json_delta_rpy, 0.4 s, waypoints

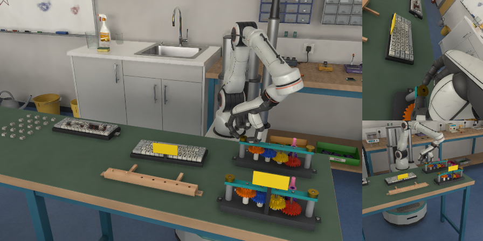R 474 125 942, -1 1 -100, -41 -91 0, 17, tips 25 39 154, 25 91 156, 9 63 90, -14 61 80, -31 59 73. Base. Camera 1560 249 1513, -86 -30 -41, -32 95 0

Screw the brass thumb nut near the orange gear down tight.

{"arm": {"position": {"x": 1.0, "y": -3.5, "z": 1.7}, "rotation": {"roll": -0.1, "pitch": -0.2, "yaw": 51.5}, "thumb": {"thumb_x": -0.8, "thumb_y": 0.5, "thumb_z": 0.0}, "index": {"index_x": -0.8, "index_y": 1.1, "index_z": 0.0}, "middle": {"middle_x": 0.0, "middle_y": -0.8, "middle_z": 12.7}, "ring": {"ring_x": 0.1, "ring_y": -0.6, "ring_z": 8.4}, "little": {"little_x": 0.7, "little_y": -1.5, "little_z": 7.0}}, "base": {"forward": 0.0, "left": -0.1, "turn_left": 0.0}}
